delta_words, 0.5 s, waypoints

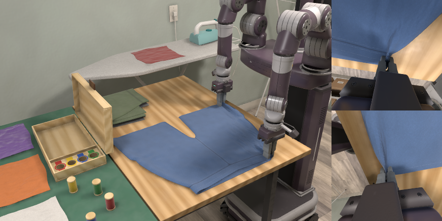R 244 801 1514, -3 100 -3, -87 -5 -50, 8. L 367 800 1077, -2 100 -1, 86 3 50, 10. Base. Camera 1615, -2 48 88, 100 4 0

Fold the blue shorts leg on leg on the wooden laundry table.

R left 3 down 2 near 1 tipaway 0 close 3 L left 4 down 2 near 3 tipaway 0 close 6 B500500500
